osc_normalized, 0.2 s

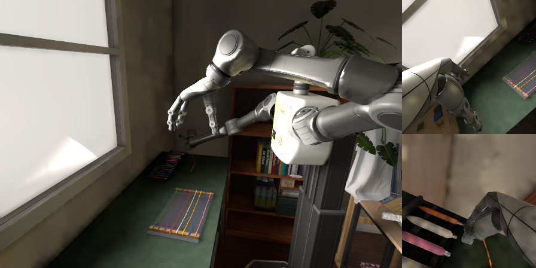R 608 -765 22, 25 -4 -97, -18 -98 0, 0, tips 18 43 123, 20 58 124, 7 49 68, -11 47 61. L 481 381 548, 0 0 -100, -94 34 0, 104, tips 9 10 133, 25 -112 135, 6 -113 135, -11 -113 131. Base. Camera 450 1008 718, 2 -96 -29, -100 -3 2

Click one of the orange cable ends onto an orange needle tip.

[0.030, -0.002, -0.001, 0.000, 0.000, 0.000, 1.00, 0.000, 0.000, 0.000, 0.000, 0.000, 0.000, 0.000, 0.000, 0.000, 0.000, 0.000, 0.000, 0.000, 0.000, 0.000, 0.000, 0.000, 0.000, -1.00, 0.000, 0.000, 0.000, 0.000, 0.000, 0.000, 0.000, 0.000, 0.000, 0.000, 0.000, 0.000, 0.000, 0.000, 0.000]
